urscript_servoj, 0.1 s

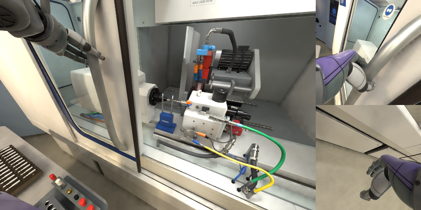R joints -26 10 13 86 -6 -51 33, 56 -373 637, -48 4 -88, 67 -62 -40, 52, tips 15 13 125, 21 80 125, 4 80 125, -12 81 122. L joints 21 118 21 131 74 -72 141, 407 311 1415, 77 -30 -57, -36 -93 0, 30, tips 16 -25 124, 21 -69 126, 4 -69 125, -12 -69 122. Torso joints 537. Base. Head 15 31. Camera 92 19 1456, 83 22 -51, 25 -97 0
servoj([-0.4488, 0.1795, 0.2237, 1.5000, -0.0996, -0.8948, 0.5699]) # right
rq_move(117) # right
set_thumb([0.015, 0.013, 0.125]) # right
set_index([0.021, 0.080, 0.125]) # right
set_middle([0.004, 0.080, 0.125]) # right
set_ring([-0.012, 0.081, 0.122]) # right
servoj([0.3690, 2.0526, 0.3635, 2.2849, 1.2985, -1.2597, 2.4639]) # left
rq_move(177) # left
set_thumb([0.016, -0.025, 0.124]) # left
set_index([0.021, -0.069, 0.126]) # left
set_middle([0.004, -0.069, 0.125]) # left
set_ring([-0.012, -0.069, 0.122]) # left
set_torso([0.537])
set_base([0.000, 0.000, 0.0000])
set_head([0.2575, 0.5414])

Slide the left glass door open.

servoj([-0.4510, 0.1773, 0.2241, 1.5070, -0.1028, -0.8959, 0.5719]) # right
rq_move(118) # right
set_index([0.021, 0.081, 0.125]) # right
servoj([0.4326, 1.9520, 0.2272, 2.2248, 1.1742, -1.3204, 2.4187]) # left
rq_move(254) # left
set_thumb([0.009, -0.055, 0.114]) # left
set_index([0.021, -0.069, 0.125]) # left
set_base([0.000, 0.000, -0.0001])
